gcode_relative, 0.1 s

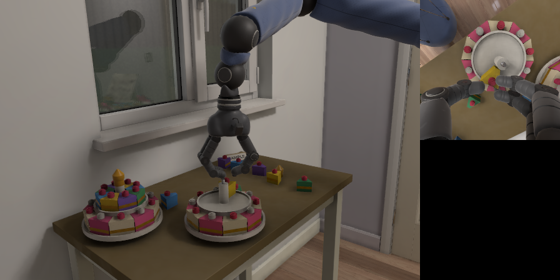R 755 -48 122, 4 2 -100, 91 41 5, 17, tips 0 -21 159, 15 19 160, -15 19 160. Base. Camera 595 790 441, 23 -94 -25, -97 -23 -4

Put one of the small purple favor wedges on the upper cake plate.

G91 G1 X-2.1 Y-14.7 Z3.9 A0.0 B0.0 C0.8 S19.3
